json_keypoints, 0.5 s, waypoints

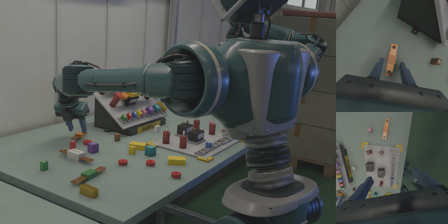R 348 -315 261, 0 0 -100, -85 -53 0, 110. L 665 151 40, 27 -42 -87, -84 -54 0, 43. Base. Camera -612 906 480, 71 -67 -24, -67 -74 7
{"right": {"points": [347.3, -314.5, 380.9, 403.1, -280.7, 261.0, 292.6, -349.1, 260.8]}, "left": {"points": [632.6, 201.6, 144.5, 638.4, 134.3, 40.5, 691.1, 168.2, 40.3]}, "base": [0.0, 0.0, 0.000]}

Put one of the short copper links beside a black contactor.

{"right": {"points": [347.2, -314.4, 380.9, 403.2, -280.7, 261.1, 292.6, -348.9, 260.7]}, "left": {"points": [639.2, 190.8, 120.8, 646.4, 123.1, 17.2, 698.8, 157.4, 17.3]}, "base": [-0.2, -0.1, 0.000]}
